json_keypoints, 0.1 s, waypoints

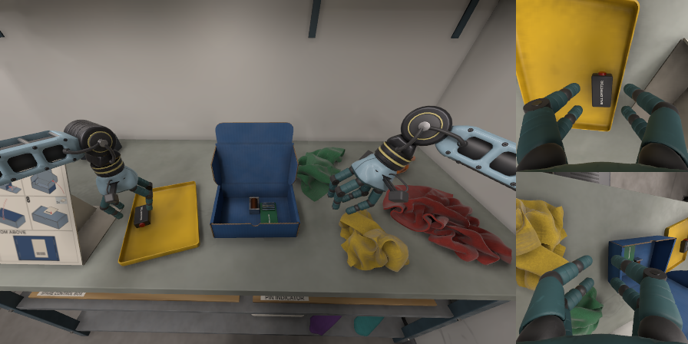R 451 -202 966, -1 43 -90, -1 90 43, 24, tips 18 -20 131, 19 20 131, -19 20 131, -19 -20 131. L 494 352 895, 0 0 -100, -39 92 0, 58, tips 18 37 131, 19 -38 131, -19 -37 131, -19 37 131. Base. Camera 138 0 1328, 76 0 -65, 0 -100 0
{"right": {"points": [452.1, -253.4, 1074.9, 451.3, -222.4, 956.9, 450.9, -182.2, 975.8], "thumb": [18.5, -20.5, 131.3], "index": [18.6, 20.2, 130.8], "middle": [-18.6, 20.3, 130.8], "ring": [-18.6, -20.0, 130.8]}, "left": {"points": [494.3, 352.0, 1015.5, 478.9, 388.3, 895.5, 509.7, 316.2, 895.4], "thumb": [18.3, 37.0, 130.7], "index": [18.6, -37.5, 131.0], "middle": [-18.6, -37.1, 131.1], "ring": [-18.6, 37.3, 130.9]}, "base": [0.0, 0.0, 0.000]}

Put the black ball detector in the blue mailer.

{"right": {"points": [452.8, -254.0, 1074.4, 452.1, -222.4, 956.6, 451.6, -183.1, 975.2], "thumb": [18.7, -20.0, 131.7], "index": [18.6, 20.8, 131.2], "middle": [-18.6, 20.1, 131.1], "ring": [-18.6, -20.7, 131.1]}, "left": {"points": [493.3, 351.2, 998.9, 479.7, 383.0, 878.9, 506.9, 319.7, 878.8], "thumb": [18.3, 32.8, 130.7], "index": [18.6, -33.0, 131.0], "middle": [-18.6, -32.6, 131.1], "ring": [-18.6, 32.8, 130.8]}, "base": [0.0, 0.1, 0.000]}
